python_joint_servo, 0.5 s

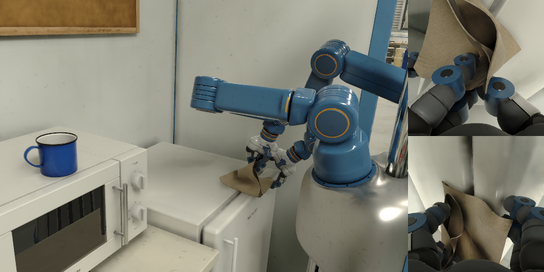R joints -51 81 -33 114 -28 -50 -149, 443 122 877, 45 55 -71, -55 -45 -70, 65, tips 0 -45 116, 15 43 117, -15 43 117. L joints 52 72 60 130 62 -88 161, 409 197 933, 26 26 -93, 13 95 30, 0, tips 0 1 115, 22 -5 118, -18 -3 117. Torso joints 285. Camera -715 722 1426, 91 -27 -31, -27 -96 5
right.servo_j([-0.890, 1.416, -0.579, 1.996, -0.482, -0.876, -2.594])
right.gripper.move(0.065)
right.move_thumb(0.000, -0.045, 0.116)
right.move_index(0.015, 0.043, 0.117)
right.move_middle(-0.015, 0.043, 0.117)
left.servo_j([0.899, 1.260, 1.051, 2.275, 1.083, -1.529, 2.801])
left.gripper.move(0.000)
left.move_thumb(0.000, 0.001, 0.115)
left.move_index(0.022, -0.005, 0.118)
left.move_middle(-0.018, -0.003, 0.117)
torso.move(0.285)

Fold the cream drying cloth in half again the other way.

right.servo_j([-0.942, 1.436, -0.598, 2.012, -0.427, -0.878, -2.639])
right.gripper.move(0.055)
right.move_thumb(0.000, -0.040, 0.116)
right.move_index(0.015, 0.039, 0.117)
right.move_middle(-0.015, 0.039, 0.117)
left.move_thumb(0.000, 0.001, 0.113)
left.move_index(0.016, -0.002, 0.117)
left.move_middle(-0.015, -0.003, 0.118)
